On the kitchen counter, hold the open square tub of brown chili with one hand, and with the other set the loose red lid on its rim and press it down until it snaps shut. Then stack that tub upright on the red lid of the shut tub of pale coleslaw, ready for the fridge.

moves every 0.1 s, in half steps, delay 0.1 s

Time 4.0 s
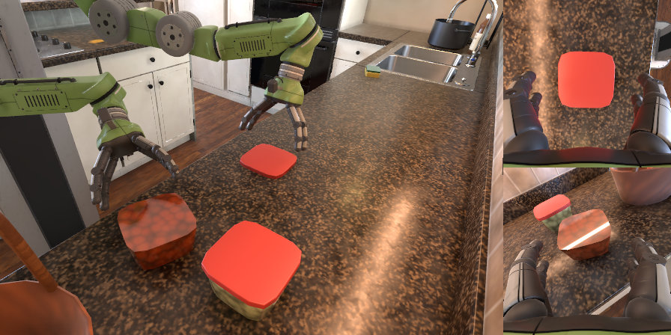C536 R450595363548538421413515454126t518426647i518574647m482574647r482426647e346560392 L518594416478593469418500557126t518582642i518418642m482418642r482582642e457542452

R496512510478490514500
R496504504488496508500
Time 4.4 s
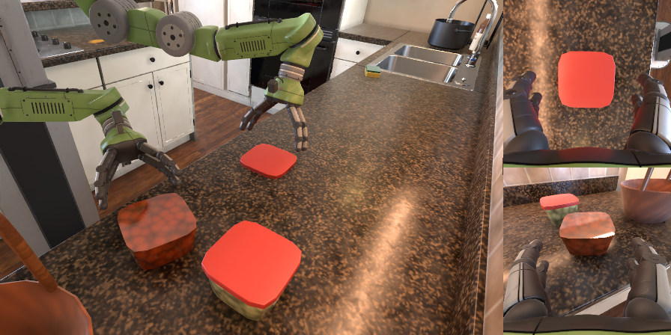C536 R450597365550531419415499447126t518426647i518574647m482574647r482426647e346561393 L519594416478593469418500557126t518582642i518418642m482418642r482582642e457542452

hold
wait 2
R496498500 L494496500
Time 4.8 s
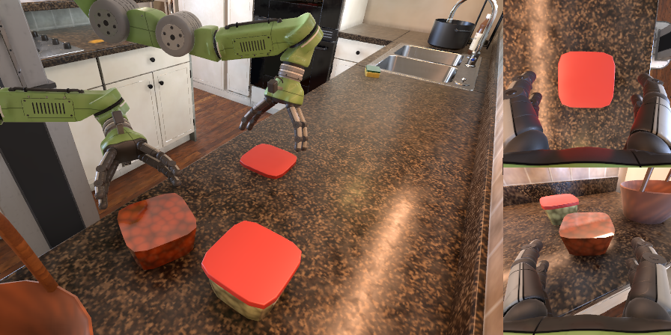C536 R450597365550531419415500447126t518426647i518574647m482574647r482426647e346561393 L518594416478593469418500557126t518582642i518418642m482418642r482582642e457542452

R494498500
L494496500
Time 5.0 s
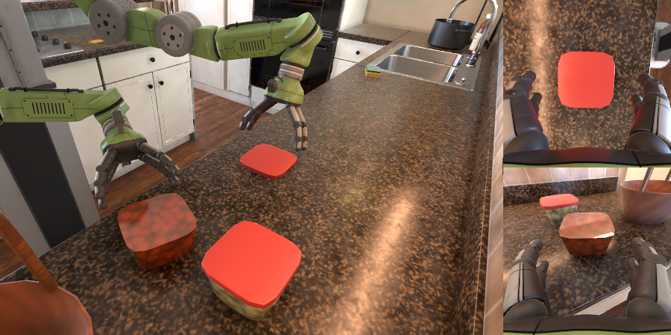C536 R449597365550531419415500447126t518426647i518574647m482574647r482426647e346561393 L518594416478593469418500557126t518582642i518418642m482418642r482582642e456543452

hold
hold
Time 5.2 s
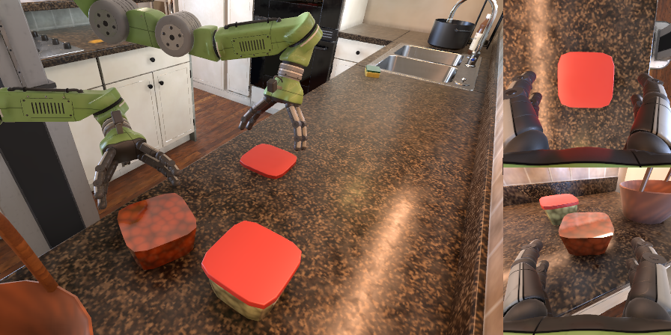C536 R449597365550531419415500447126t518426647i518574647m482574647r482426647e346561393 L518594416478593469418500557126t518582642i518418642m482418642r482582642e456543452

R504506488 L494510494t500497502i500501501m500501501r500499501
R512516474 L490522490i500502501m500502501r500498501
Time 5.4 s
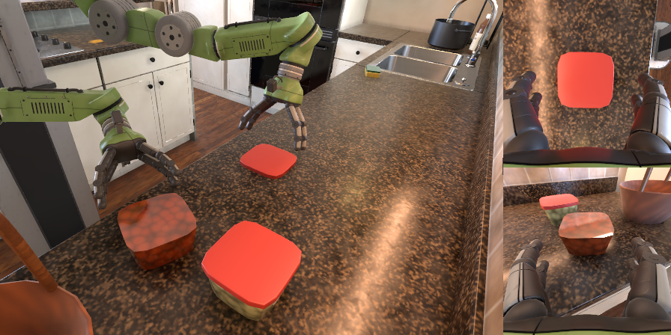C536 R450598364550531419415500448126t518426647i518574647m482574647r482426647e346561393 L518595415478593469418500557126t518581642i518418642m482418642r482582642e456543452

R520522462 L486534484t500490504i500514505m500514505r500486505
R522524458 L486540482t500499501i500503502m500503502r500497502
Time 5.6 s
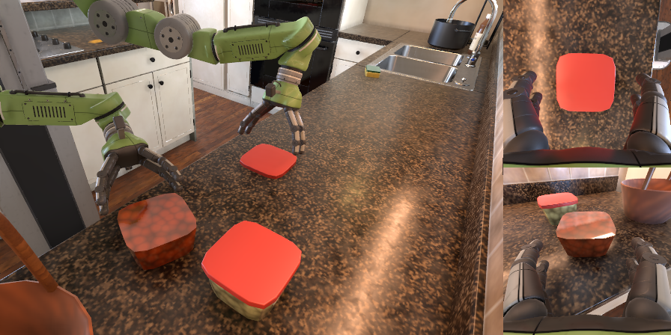C536 R452600361550531419415499448126t518426647i518574647m482574647r482426647e348562392 L517598414478593469418500557126t518578644i518421643m482421643r482579643e455545452

R520522460 L488540484t500495502i500509504m500509504r500491504
R518518464 L490532490t500503499i500496499m500496499r500504499
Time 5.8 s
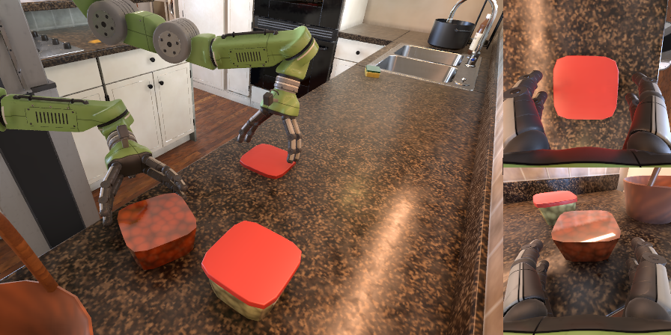C536 R455603356550531419415500448126t518426647i518574647m482574647r482426647e350563392 L516603412478593469418500557126t518576645i518425645m482425645r482575645e455547451

R514512470 L492524496t500502499i500497499m500497499r500503499
R512508476 L494518498
